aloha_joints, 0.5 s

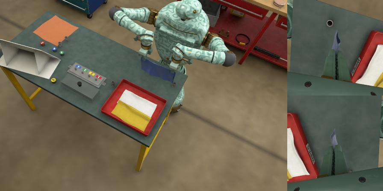R joints 129 36 -96 114 149 -109 22, 423 -124 1047, -1 1 -100, -100 -1 1, 2. L joints 133 29 -101 111 150 -103 21, 423 93 1048, -2 0 -100, 100 2 -2, 2. Torso joints 246. Base. Camera 1403 244 2271, -49 -16 -85, -45 89 9
[2.315, 0.514, -1.756, 1.939, 2.622, -1.805, 0.374, 0.02, 2.252, 0.623, -1.684, 1.997, 2.607, -1.900, 0.382, 0.02, 0.246, 0.000, 0.000, 0.000]

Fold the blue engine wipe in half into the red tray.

[2.260, 0.458, -1.745, 1.803, 2.482, -1.808, 0.300, 0.01, 2.207, 0.631, -1.675, 1.908, 2.464, -1.907, 0.315, 0.01, 0.246, 0.000, 0.000, -0.001]
